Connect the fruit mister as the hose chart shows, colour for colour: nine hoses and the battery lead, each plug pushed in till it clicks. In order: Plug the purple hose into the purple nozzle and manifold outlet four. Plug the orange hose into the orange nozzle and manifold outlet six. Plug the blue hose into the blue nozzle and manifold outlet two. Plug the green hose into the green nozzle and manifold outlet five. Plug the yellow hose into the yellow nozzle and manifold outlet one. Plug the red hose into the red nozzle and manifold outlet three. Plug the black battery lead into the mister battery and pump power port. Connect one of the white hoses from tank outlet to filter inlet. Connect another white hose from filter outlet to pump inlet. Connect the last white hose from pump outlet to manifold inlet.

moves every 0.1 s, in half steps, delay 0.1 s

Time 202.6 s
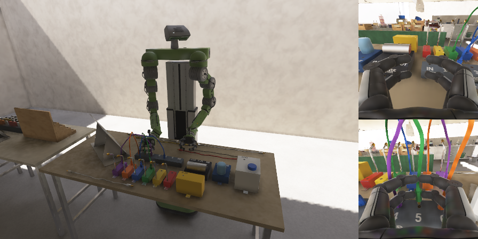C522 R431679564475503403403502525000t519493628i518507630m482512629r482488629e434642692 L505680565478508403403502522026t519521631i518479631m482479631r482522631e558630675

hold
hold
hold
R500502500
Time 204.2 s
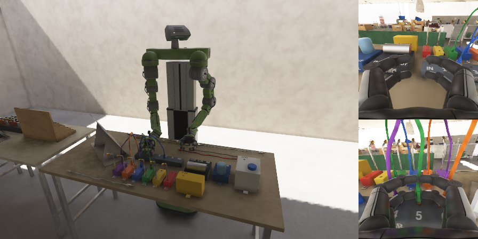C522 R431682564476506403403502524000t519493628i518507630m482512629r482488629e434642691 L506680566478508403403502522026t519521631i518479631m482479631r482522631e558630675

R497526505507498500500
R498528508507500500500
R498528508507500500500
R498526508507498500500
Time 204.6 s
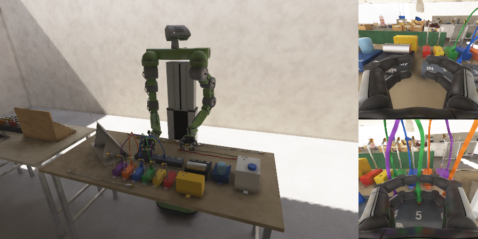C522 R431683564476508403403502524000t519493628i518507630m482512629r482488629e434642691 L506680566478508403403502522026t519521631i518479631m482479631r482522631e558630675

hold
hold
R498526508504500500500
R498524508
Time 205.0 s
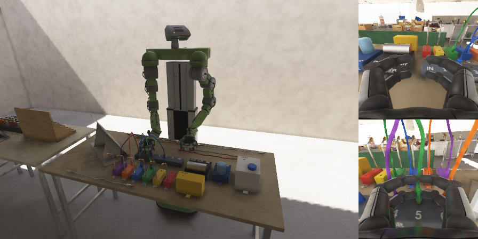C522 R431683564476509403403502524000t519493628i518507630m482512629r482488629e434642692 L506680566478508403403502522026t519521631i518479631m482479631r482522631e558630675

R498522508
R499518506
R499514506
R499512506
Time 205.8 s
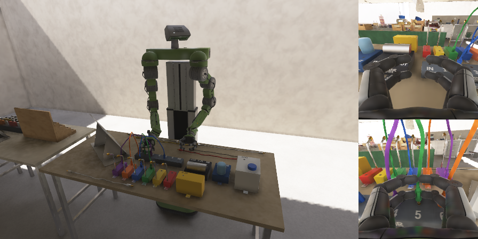C522 R431682564476510403403501524000t519493628i518507630m482512630r482488630e434641693 L506680565478508403403502522026t519521631i518479631m482479631r482522631e558630675

R500504504
R502498501
hold
R500502500
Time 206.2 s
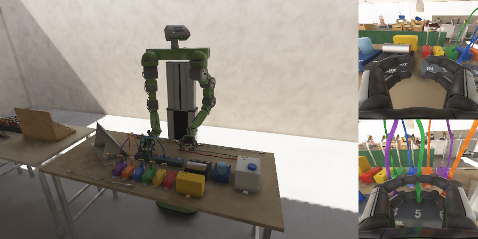C522 R431683565476511403403501524000t519493628i518507630m482512630r482488630e434641693 L505680565478508403403502522026t519521631i518479631m482479631r482522631e558630675

R499506502
R499508502
R499510502
R502510501
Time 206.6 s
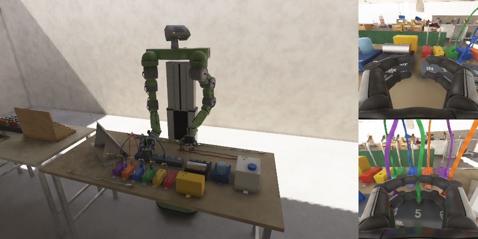C522 R431683565476510403403501524000t519493628i518507630m482512630r482488630e434641692 L506680565478508403403502522026t519521631i518479631m482479631r482522631e558630675

R503506499
R501502498m500473480
R498502499499498502500i500472477
R498506499497498505500
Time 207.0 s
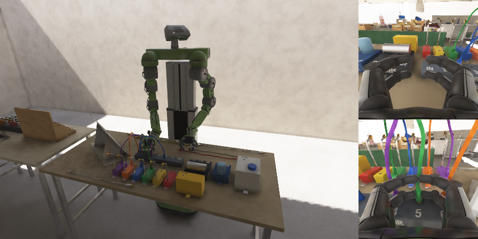C522 R431683564476510403403500524000t519493628i518507630m482512630r482488630e434641692 L505680565478508403403502522026t519521631i518479631m482479631r482522631e558630675

R500508500497498505500
R500510500497498505500
R497512501
R497514501499498502500
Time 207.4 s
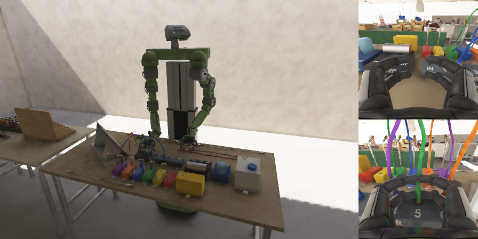C522 R431684565477507403403498523000t519493628i518507630m482512630r482488630e434642692 L506680566478508403403502522026t519521631i518479631m482479631r482522631e558630675

R498512499499498502500
R498516499498498503500
R498518499499500502500
R497520501
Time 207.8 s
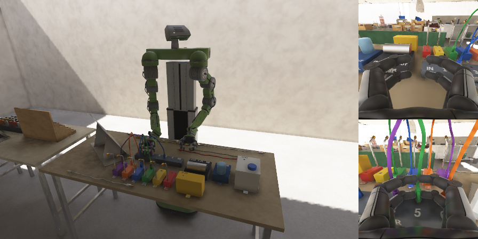C522 R431684565477505403403497523000t519493628i518507630m482512629r482488629e435643691 L506680566478508403403502522026t519521631i518479631m482479631r482522631e558630675

R499522502503500499500
R499524502506500501500
R497526501
R498528503508498502500
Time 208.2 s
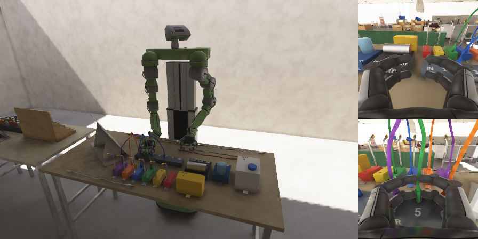C522 R431685564477507403403496523000t519493628i518507630m482512629r482488629e434643691 L506680566478508403403502522026t519521631i518479631m482479631r482522631e558630675

R497530505508498502500
R497530505509498501500
R496532507511498502500
R496532507512498500500
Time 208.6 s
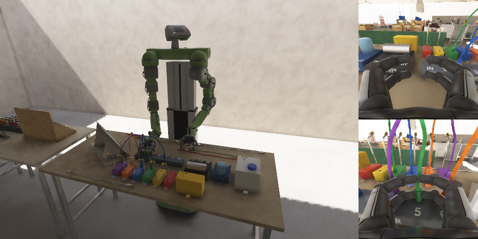C522 R431685564477510403403494522000t519493628i518507630m482512629r482488629e435642691 L506680566478508403403502522026t519521631i518479631m482479631r482522631e558630675

R495532509512498500500
R497532510510498499500
R497532510510500499500
R497502498500500500500
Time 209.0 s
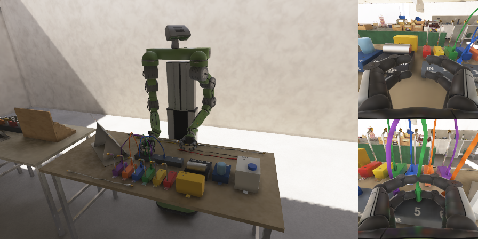C522 R431685564478515404403495522000t519493628i518507630m482512630r482488630e435641692 L506680566478508403403502522026t519521631i518479631m482479631r482522631e558631675

R497502498
hold
L498500499
hold
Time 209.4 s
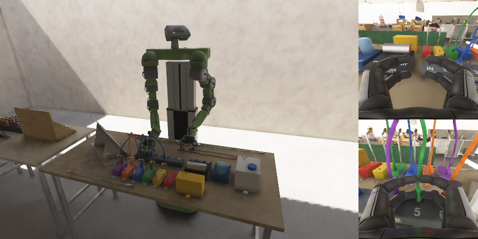C522 R431685564478514404403495522000t519493628i518507630m482512630r482488630e435641692 L506680565478508403403502522026t519521631i518479631m482479631r482522631e558630675

hold
R497510498498500499500
R498516499498500496500
R499522497
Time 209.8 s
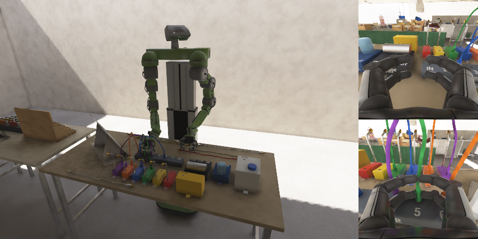C522 R431685564477513403403496522000t519493628i518507630m482512630r482488630e435641692 L506680566478508403403502522026t519521631i518479631m482479631r482522631e558630675

R499528497503498502500
R500532500506498506500
R499534502508498507500
R498536503505498503500
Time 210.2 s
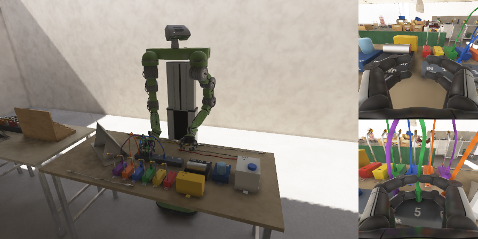C522 R431685564477513403403494522000t519493628i518507630m482512629r482488629e435641691 L506680566478508403403502522026t519521631i518479631m482479631r482522631e558630675

R498536503504498498500
R497536505
R498536508
R498536508506498501500
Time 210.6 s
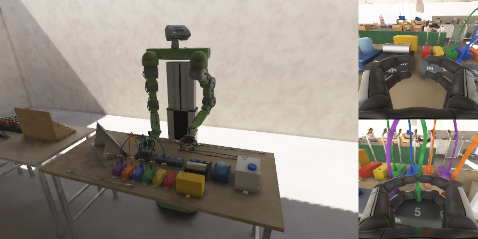C522 R431685564478513403403495522000t519493628i518507630m482512629r482488629e435641691 L506680566478508403403502522026t519521631i518479631m482479631r482522631e558631675

R498534508
R498534508506498501500
R499534509508496502500
hold
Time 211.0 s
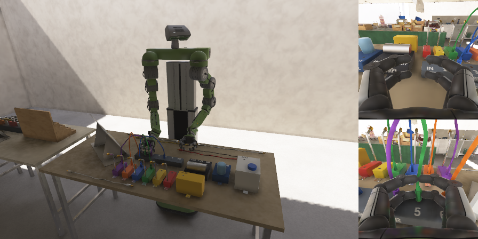C522 R431685564478515403402494521000t519493628i518507630m482512629r482488629e435641691 L506680566478508403403502522026t519521631i518479631m482479631r482522631e558631675

hold
R498500503
R498494508
R499480506r500528479
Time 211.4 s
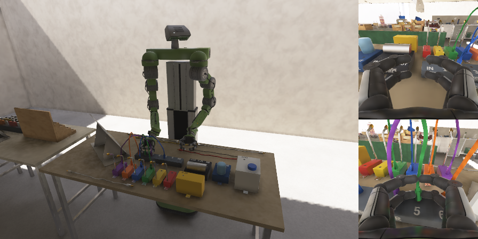C522 R431685564479518404402493520000t519493628i518507630m482511630r482487631e435640693 L506680565478508403403502522026t519521631i518479631m482479631r482522631e558631675

R500468504
R500470504
hold
hold
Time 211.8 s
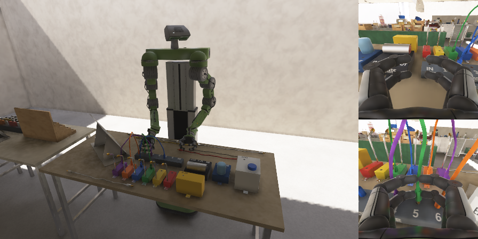C522 R431680565479517404402492520000t519493629i518507630m482511630r482488630e434638695 L505680565478508403403502522026t519521631i518479631m482479631r482522631e558630675

hold
hold
hold
R499500497
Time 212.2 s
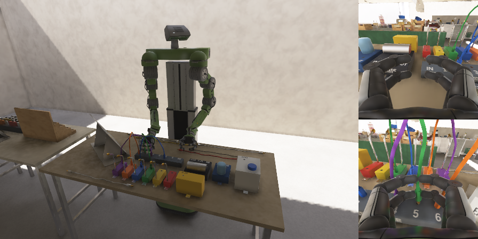C522 R431680565479517404402492520000t519493629i518507630m482511630r482488630e434638695 L505680565478508403403502522026t519521631i518479631m482479631r482522631e558630675

hold
hold
hold
R499490497
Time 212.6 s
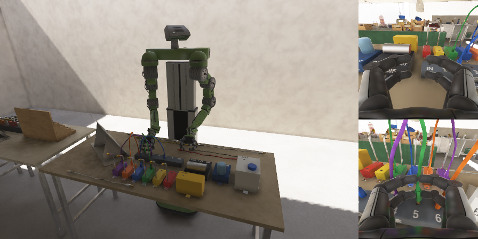C522 R431680565479517404402492520000t519493629i518507630m482511630r482488630e435638695 L506680565478508403403502522026t519521631i518479631m482479631r482522631e558630675

R499480495
R500482496
hold
hold
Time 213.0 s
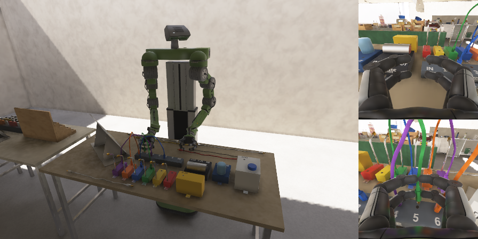C522 R431677564479517404402492519000t519493629i518507630m482511630r482488630e435636695 L505680565478508403403502522026t519521631i518479631m482479631r482522631e558630675

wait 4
R499500502
hold
hold
hold
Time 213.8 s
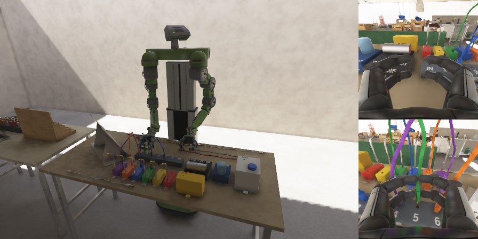C522 R431677564479517404402492520000t519493629i518507630m482511630r482488630e435636695 L505680565478508403403502522026t519521631i518479631m482479631r482522631e558630675

R499504502492502498500
R498510503485502493500
R498512503481500493500
R498510503481500493500
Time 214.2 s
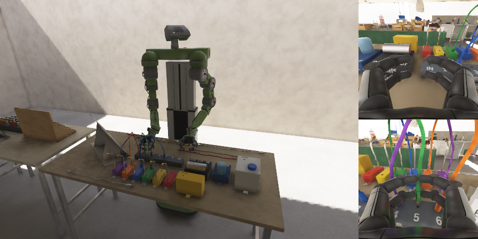C522 R431679565479510403402497521000t519493629i518507630m482511630r482488630e435640695 L505680565478508403403502522026t519521631i518479631m482479631r482522631e558630675

R501506503487500494500
Rt499516488
hold
hold
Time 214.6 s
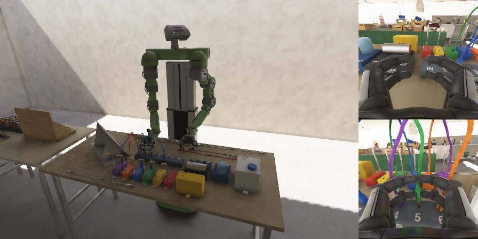C522 R431679565479505402402501521000t518493628i518507630m482511630r482488630e435642695 L505680565478508403403502522026t519521631i518479631m482479631r482522631e558630675

R498502499
R498512499
R500522500502500501500
R500522500t501516489
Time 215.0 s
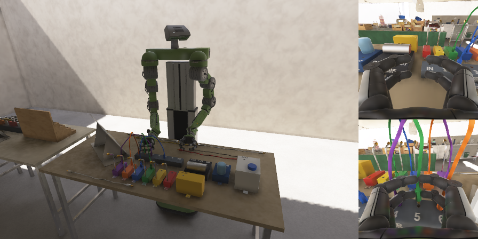C522 R431681565479505402402501521000t518493628i518507630m482511630r482488630e435642694 L506680565478508403403502522026t519521631i518479631m482479631r482522631e558630675

R499514502
R499514502
R498516499
R498518499
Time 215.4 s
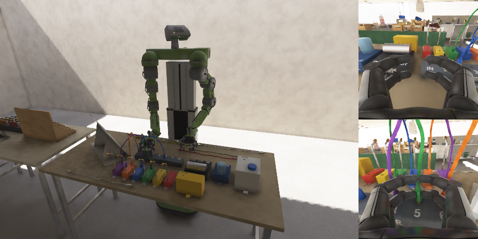C522 R431683565479505402402500521000t519493628i518507631m482511630r482488630e435643693 L506680566478508403403502522026t519521631i518479631m482479631r482522631e558630675

R497520501
R498518499
R497520501500500500500
R499522502
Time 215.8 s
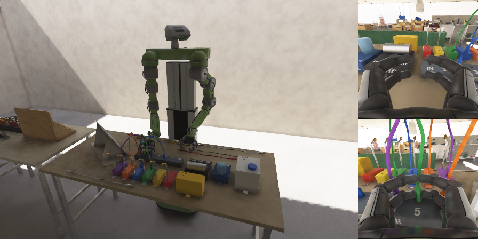C522 R431685565478504402402500522000t519493628i518507631m482511630r482488630e435643692 L506680566478508403403502522026t519521631i518479631m482479631r482522631e558630675

R499524502
R497524501502500501500
R498518499
R498520499
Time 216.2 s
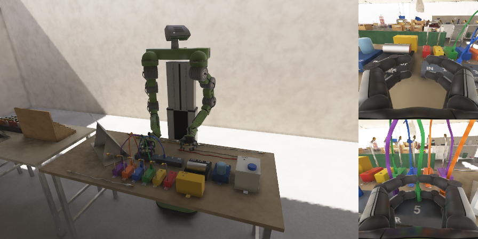C522 R431686565478504403403500522000t519493628i518507631m482511630r482488630e435644691 L506680566478508403403502522026t519521631i518479631m482479631r482522631e558630675

R499522502
hold
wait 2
R499516502t499516489i500472477r500527480
R499512502t499511493i500479484m500480486r500521486
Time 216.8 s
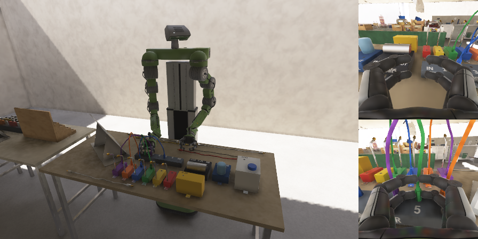C522 R431686565478504403403500522000t519493628i518507631m482512630r482488630e435644691 L506680566478508403403502522026t519521631i518479631m482479631r482522631e558631675

R499510502t500500499i500496495m500493496r500507496
R500510504t500492501i500508499m500504500r500497500 L496502500501502498500
R503504518t500490502i500510500m500505501r500496501 L482504506506510494500
R508496537t500490503i500510500m500505501r500495501 L467508512512520491500
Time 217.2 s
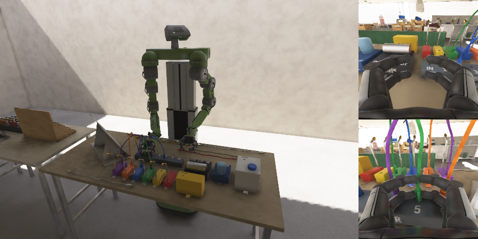C522 R431686566478504403402500522005t519489629i518510630m482514630r482486630e434643692 L505680566477509403403503524026t519521631i518479631m482479631r482522631e558630676

R512480554500500500500t500496501r500497500 L448510520521530485500e499490525
R516464559i500502500r500498500 L438512525527538479500e493492526
R514440539t500497500i500504500m500504500r500496500 L431510526529544475500
R509418508i500503500 L428506522529546475500
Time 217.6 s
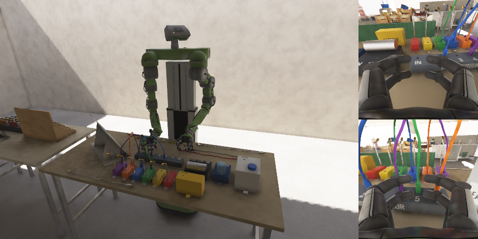C522 R434681576478505403402500522020t519482630i518518631m482517631r482483630e429638702 L494683570459527413411509545026t519521631i518479631m482479631r482522631e556628680

R508400479e494488513 L429506517528548473500e462472482
R506390464e500498504 L430506511529548471500e464500474
R505386456e503500502 L433506506529550468500e466528463
R503392460 L438502502525550466500e464540448
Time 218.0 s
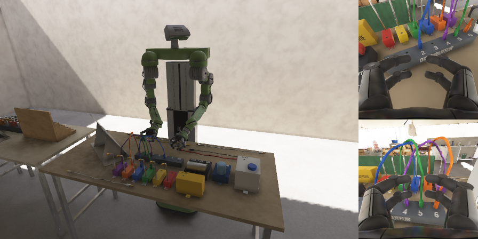C522 R435660572478505403402500522026t519479631i518521631m482521631r482479631e428636704 L479685574442552437433513573026t519521631i518479631m482479631r482522631e550627674

R503402464e506490490 L442498500521552466500e461536429
R503416469 L446498500519552465500
R504432474 L463494499517548464500
R503446480 L489488495517542461500
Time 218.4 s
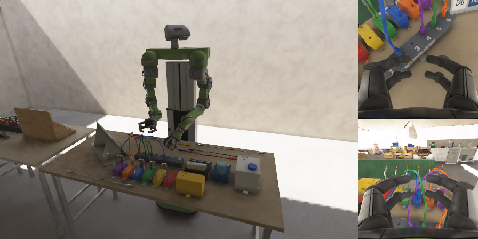C522 R436641565478505403402500522026t519479631i518521631m482521631r482479631e430634700 L468686575440573468466514593026t519521631i518479631m482479631r482522631e542632659

R502468489 L519490488514540457500
R500484496 L542492477513538452500
L555494468511536448500
L560496464509536447500
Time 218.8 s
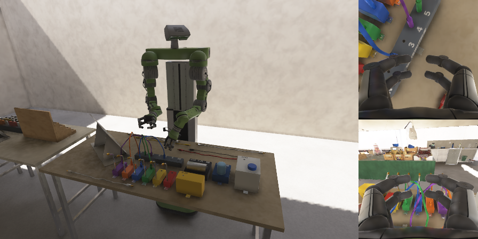C522 R436635563478505403402500522026t519479631i518521631m482521631r482479631e431633698 L473685572460591489497510599026t519521631i518479631m482479631r482522631e533630644

L559498465506536448500
L556500466503534448500
L549500469499530455500
L542498474499524464500
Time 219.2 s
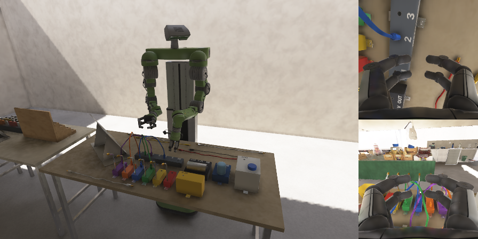C522 R436635563478505403402500522026t519479631i518521631m482521631r482479631e431633698 L486685565493600499523503597026t519521631i518479631m482479631r482522631e527628632

L527498486500514477500
hold
L502500501
hold
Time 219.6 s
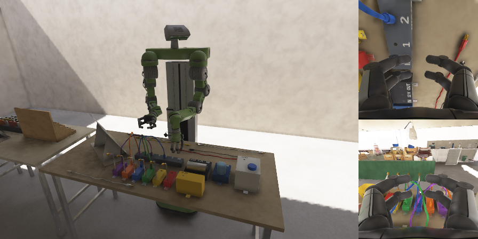C522 R436635563478505403402500522026t519479631i518521631m482521631r482479631e431633698 L491685562506600499532499595026t519521631i518479631m482479631r482522631e525627630

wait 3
R502498504
L502498501
hold
hold
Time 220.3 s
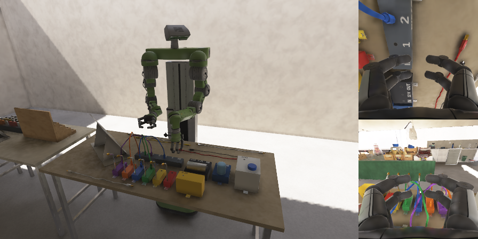C522 R436635563478505403402500522026t519479631i518521631m482521631r482479631e431633699 L491685562506600499532499595026t519521631i518479631m482479631r482522631e525627630

hold
B498501500
B490503500
B478507500
B465512500
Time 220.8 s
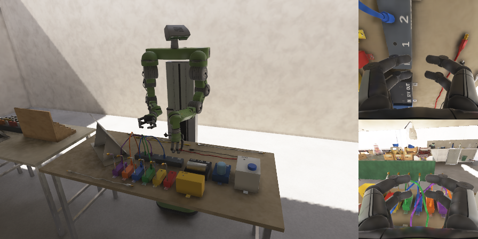C522 R436635563478505403402500522026t519479631i518521631m482521631r482479631e431633700 L491685563506600499532499595026t519521631i518479631m482479631r482522631e526627631

B454516500
B445519499
B440520499
B439521499
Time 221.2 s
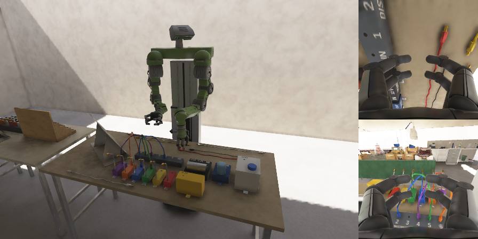C522 R450634582478505403402500522026t519479631i518521631m482521631r482479631e446633721 L504685582506600498532499595026t519521631i518479631m482479631r482522631e541627652

B441520500
R496502495 B446518500
B453515500
B463512500
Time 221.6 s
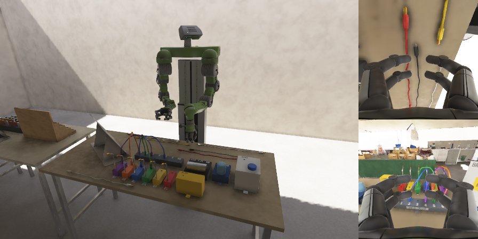C522 R465634603478505403402500522026t519479631i518521631m482521631r482479631e461633740 L519685602506600498532500595026t519521631i518479631m482479631r482522631e555627671

B476508500
B489504500
hold
hold
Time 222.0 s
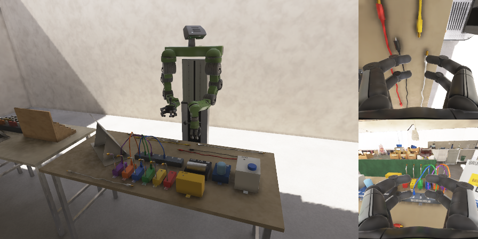C522 R471634611478504403403499522026t519479631i518521631m482521631r482479631e465633745 L525684610506600498532500595026t519521631i518479631m482479631r482522631e559627676

hold
hold
hold
hold
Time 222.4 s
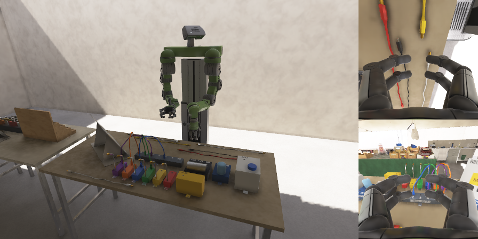C522 R469635609478505403402500522026t519479631i518521631m482521631r482479631e465633745 L524685608506600499532499595026t519521631i518479631m482479631r482522631e559627676

hold
hold
hold
R503508480
